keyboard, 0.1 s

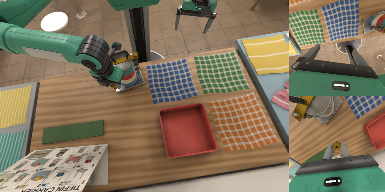R -159 501 246, 1 100 0, 95 -1 -30, 28. L 170 433 470, -1 100 0, -98 -1 22, 110. Base. Camera 763, -6 93 36, 100 6 0

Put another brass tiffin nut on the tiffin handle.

R> a9 r9 w14 x5
